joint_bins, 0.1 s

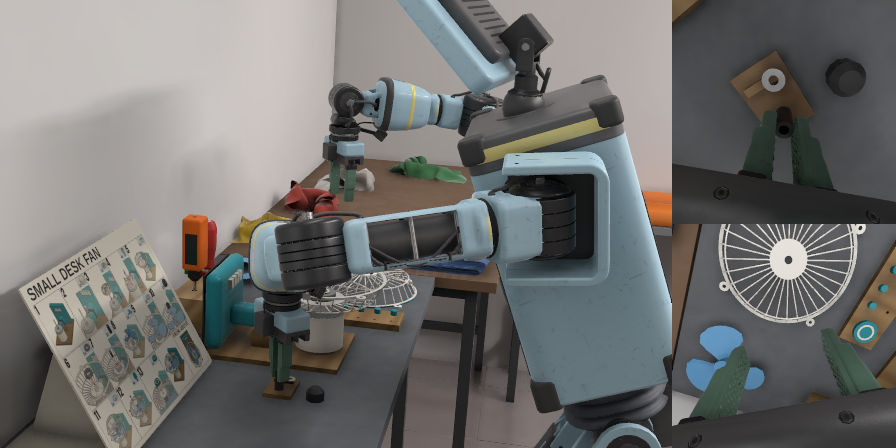R joints 122 72 -95 95 -86 95 -14, 470 -469 231, 0 0 -100, -59 80 0, 64. L joints 105 30 -106 102 80 -73 -61, 456 118 43, 0 0 -100, -70 71 0, 15. Torso joints 451. Base. Camera 86 1653 734, 18 -95 -26, -98 -19 5

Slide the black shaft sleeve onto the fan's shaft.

128 128 128 128 128 128 128 148 131 129 130 131 131 125 128 16 128 128 128 128
